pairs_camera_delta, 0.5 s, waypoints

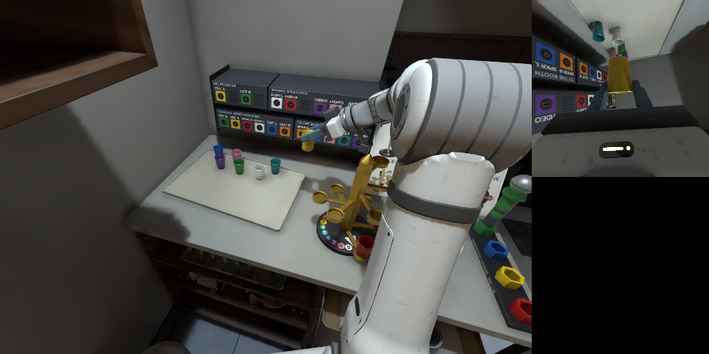R 130 -129 724, -69 17 70, -54 53 -65, 42. Base. Head -6 39. Camera 621, 0 -77 -63

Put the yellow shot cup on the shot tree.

position x=+198 y=+16 z=-5 rotation rx=+0.0 ry=+4.6 rz=+3.8 grip=-4 | base forward=+0 left=+0 turn_left=+0.0
